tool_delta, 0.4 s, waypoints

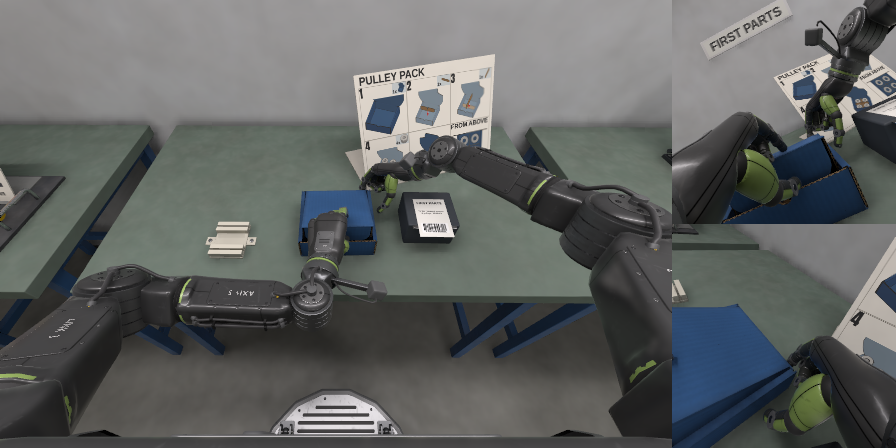R 93 532 501, -35 91 -24, -57 -1 82, 38, tips 15 11 124, 14 85 125, 6 44 74, -10 40 66, -21 39 59. L 21 492 378, 25 71 66, 4 68 -74, 23, tips 15 -21 125, 15 -74 126, 6 -44 74, -10 -41 66, -21 -39 60. Base. Head 0 52. Camera 581, 0 78 62, 100 0 0

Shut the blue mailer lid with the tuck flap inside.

R497506499500500501494t501500500i503489500m500500500r500500500l500500500 L500503497483502496508t501506500i500493500m500500502r500500500l500500499 B500500500
